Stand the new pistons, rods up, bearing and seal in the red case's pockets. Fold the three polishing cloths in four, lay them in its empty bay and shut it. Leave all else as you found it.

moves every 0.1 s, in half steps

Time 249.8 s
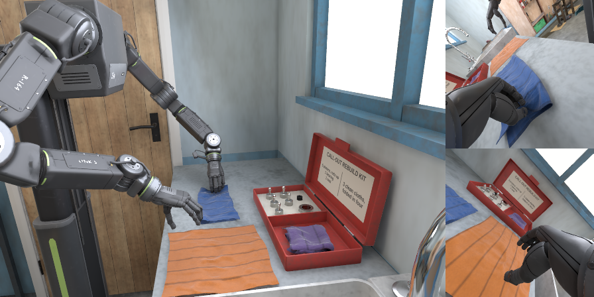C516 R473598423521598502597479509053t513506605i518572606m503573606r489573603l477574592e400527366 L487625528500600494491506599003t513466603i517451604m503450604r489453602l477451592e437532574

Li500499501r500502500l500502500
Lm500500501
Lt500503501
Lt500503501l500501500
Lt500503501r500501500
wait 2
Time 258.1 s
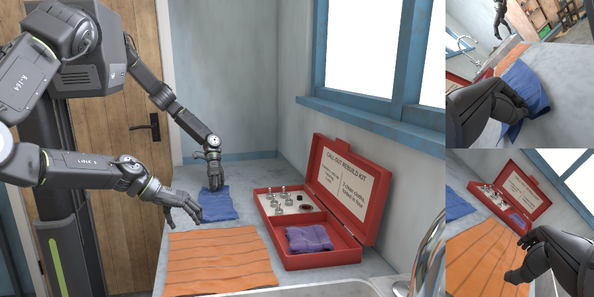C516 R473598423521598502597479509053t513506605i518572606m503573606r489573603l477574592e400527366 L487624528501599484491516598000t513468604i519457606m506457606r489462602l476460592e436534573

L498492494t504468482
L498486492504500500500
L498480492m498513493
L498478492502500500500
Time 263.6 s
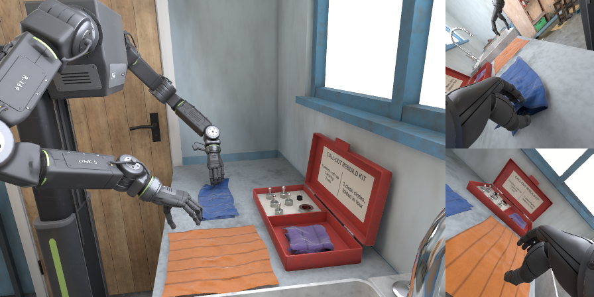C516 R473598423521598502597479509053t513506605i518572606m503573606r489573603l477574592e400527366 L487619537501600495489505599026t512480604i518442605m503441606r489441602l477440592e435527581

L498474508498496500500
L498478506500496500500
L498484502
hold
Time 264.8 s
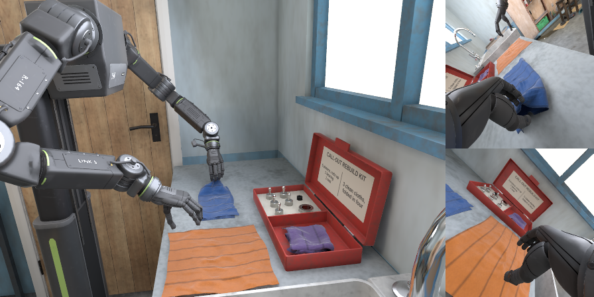C516 R473598423521598502597479509053t513506605i518572606m503573606r489573603l477574592e400527366 L487615538501600495487505599026t512480604i518442605m503441606r489441602l477440592e434525584

L496502504t500503500
L496504506t500505500i500495500m500496500r500495500l500495500
L496504508t500502500i500498500m500498500r500498500l500498500
L496504508t500505500i500495500m500495500r500495500l500495500
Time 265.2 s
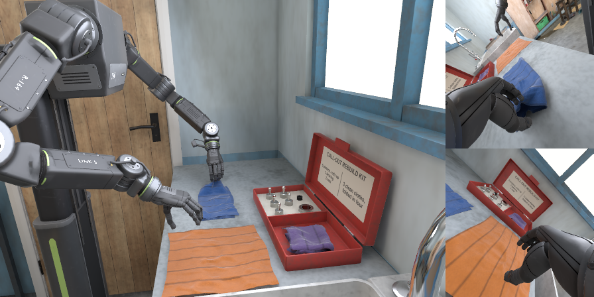C516 R473598423521598502597479509053t513506605i518572606m503573606r489573603l477574592e400527366 L486615539501600495487505599034t512484604i518437606m503437606r489437602l477435592e433525584

L497504510t500502500i500498500m500498500r500498500l500498500
L497504510t500506500i500494500m500494500r500494500l501496500
L497504510t501502500i500498500m500498500r500498500l500499500
L497504510t501506500i500494500m500494500r500494500l500494500
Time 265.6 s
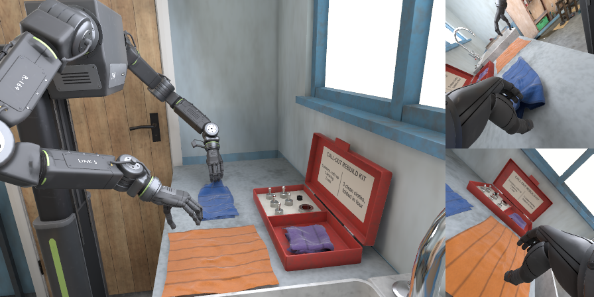C516 R473598423521598502597479509053t513506605i518572606m503573606r489573603l477574592e400527366 L486616540501600495487505599044t512489604i518433606m503432606r489432603l477431592e433525584

L497504510t500502500i500498500m500499500r500499500l500498500
L497504510t500507500i500494500m500494500r500494500l500494499
L497504510t500502500i500498500m500498500r500498500l500498500
L497504510t500507500i500493500m500493500r500493500l500494499
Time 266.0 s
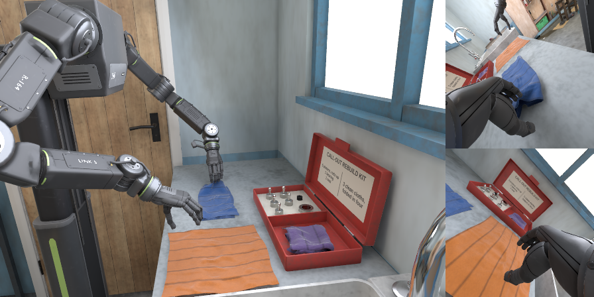C516 R473598423521598502597479509053t513506605i518572606m503573606r489573603l477574592e400527366 L486617542501600495487505599054t513494604i518428606m503427606r489427603l477425591e433526584

L497504510t500502500i500498500m500498500r500498500l500498500e504498502
L497504510t500507500i500493500m500493500r500493499l500495498
L497504512
Lr500496500
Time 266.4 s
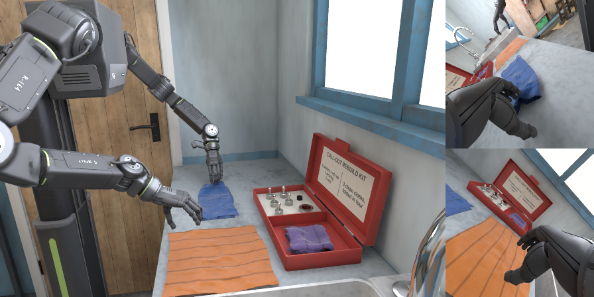C516 R473598423521598502597479509053t513506605i518572606m503573606r489573603l477574592e400527366 L486618544501600495487505599067t513500605i518421606m503421606r489420602l477421590e433525584

Lm500499499l500497499
hold
hold
hold
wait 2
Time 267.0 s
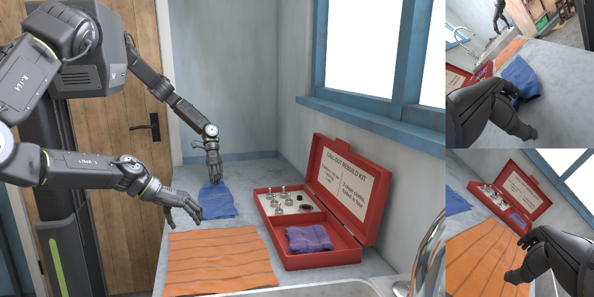C516 R473598423521598502597479509053t513506605i518572606m503573606r489573603l477574592e400527366 L486618545501600495487505599070t513502604i518420606m503420605r489419602l477418589e433525584

L500492496500498500500
L500484492500494500500
L499476490500492500500
L497474488498490500500
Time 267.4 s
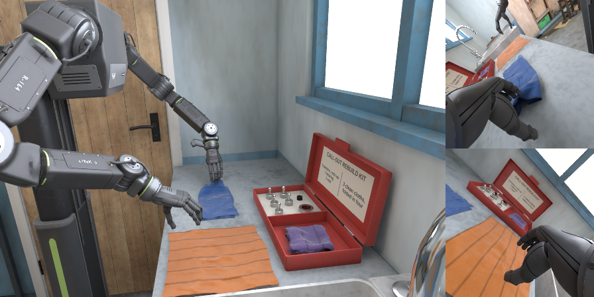C516 R473598423521598502597479509053t513506605i518572606m503573606r489573603l477574592e400527366 L486616544501600495484505599070t513502604i518420606m503420605r489419602l477418589e432524585

L499472488498490500500
L499472488500490500500
L499472488500490500500
L499474486500490500500
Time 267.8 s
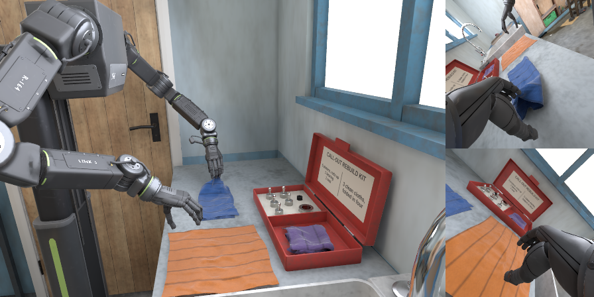C516 R473598423521598502597479509053t513506605i518572606m503573606r489573603l477574592e400527366 L486611541501600495478505597070t513502604i518420606m503420605r489419602l477418589e431521588

L499474488500492500500
L499476490500492500500
L498484492
hold
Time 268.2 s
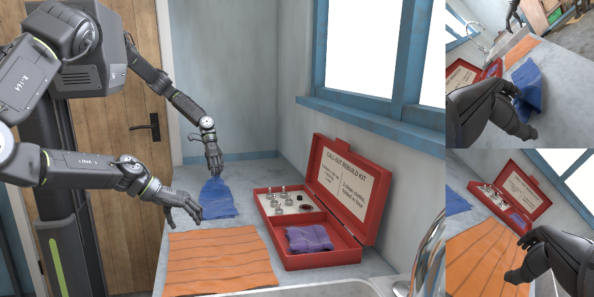C516 R473598423521598502597479509053t513506605i518572606m503573606r489573603l477574592e400527366 L486608540501600495474505596070t513502604i518420606m503420605r489419602l477418589e430519590

hold
hold
hold
hold
